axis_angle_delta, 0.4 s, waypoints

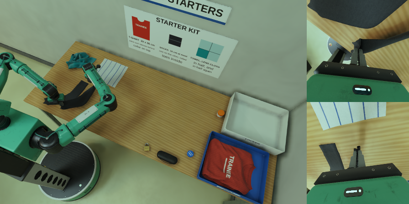R 662 -115 927, 1 2 -100, -6 -100 -2, 4. L 390 29 926, 0 0 -100, 52 -86 0, 3. Base. Camera -30 -878 2303, 46 15 -88, 37 -93 3

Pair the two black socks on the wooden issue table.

right position: -2.1 9.9 0.1; rotation: 0.05 0.12 -0.99 3.9; gripper: 0.2
left position: -0.9 12.0 0.0; rotation: 0.02 0.00 -1.00 3.8; gripper: 0.1
base: 0.0 0.0 0.0
